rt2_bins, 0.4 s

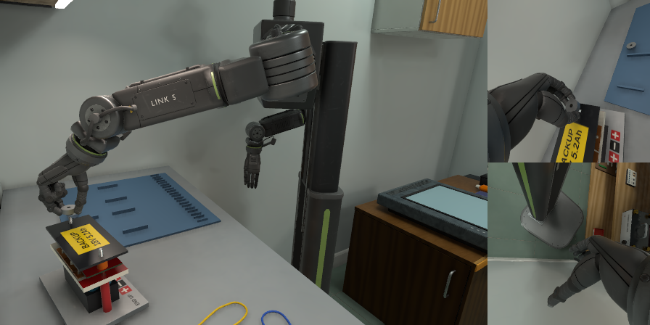R 87 -249 804, -5 -60 -80, 10 79 -60, 81, tips 13 -10 103, 18 89 104, 3 90 105, -11 90 102, -24 88 86. L 502 480 1008, 0 0 -100, -100 7 0, 17, tips 13 -24 104, 20 -55 105, 5 -53 105, -8 -36 47, -18 -35 42. Base. Camera 220 1046 1285, -6 -95 -31, -100 5 3

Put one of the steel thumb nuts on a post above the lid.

0 128 128 128 128 128 128 0 128 128 128 128 128 128 128 128 128 128 128 128 128 128 128 128 128 121 127 128 128 247 128 128 128 128 128 128 128 128 128 128 128 128 128 128 128 128 128 128
